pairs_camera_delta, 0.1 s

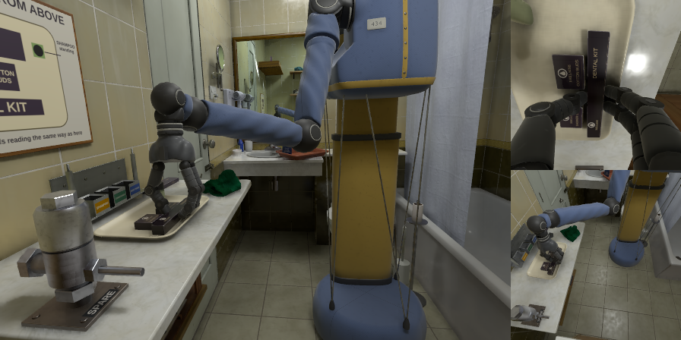R -193 95 683, 5 100 8, 99 -3 -17, 25, tips 0 -25 177, 15 22 178, -15 23 178. Base. Camera 254, -4 -98 -21

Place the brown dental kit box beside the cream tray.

position x=+0 y=-7 z=-1 rotation rx=-0.5 ry=-0.1 rz=+0.7 grip=+6 thumb thumb_x=+0 thumb_y=-4 thumb_z=+0 index index_x=+0 index_y=+4 index_z=+0 middle middle_x=+0 middle_y=+4 middle_z=+0 | base forward=+0 left=+0 turn_left=+0.0
